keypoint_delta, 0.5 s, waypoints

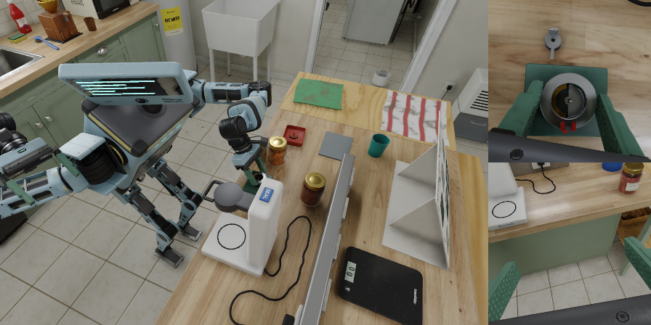R -489 567 454, 69 53 -48, -50 -13 -86, 110. L 50 778 665, 42 87 -27, -53 0 -85, 55. Base. Camera 847, 0 73 69, 100 0 0

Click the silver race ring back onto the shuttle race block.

R500500500 L506503496493507515483508498 B500500500
